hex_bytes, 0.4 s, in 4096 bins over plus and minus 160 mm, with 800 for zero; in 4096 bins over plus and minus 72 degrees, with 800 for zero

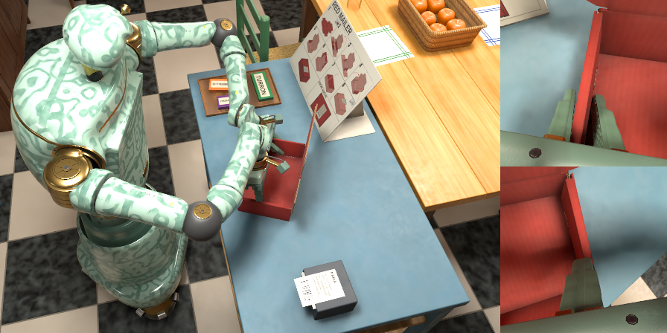R 21 1127 691, 8 95 -29, -23 -26 -94, 0. L 94 1181 912, 61 80 1, -24 20 -95, 20. Base. Camera 1213, 0 82 58, 100 1 0

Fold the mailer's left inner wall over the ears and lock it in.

800800800800800800FFF7F67DD81280B807800BA48017FE7FF
